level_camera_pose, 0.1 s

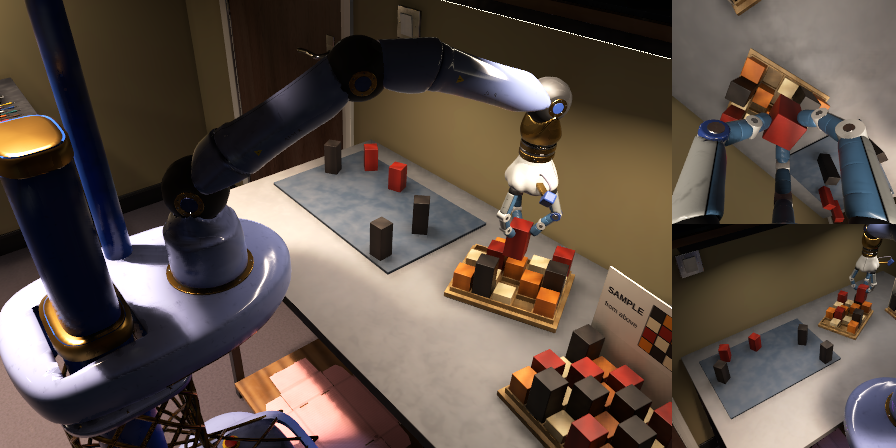R 336 620 884, -1 100 0, -87 -1 49, 37, tips 0 -25 145, 24 12 146, -24 12 146. Base. Camera 817, -1 57 82, 100 2 0
R584655471499600500413499549037t500500500i500500500m500500500 B500500500

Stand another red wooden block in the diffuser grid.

R590656465500600500413500549022t500507498i485495494m515495494
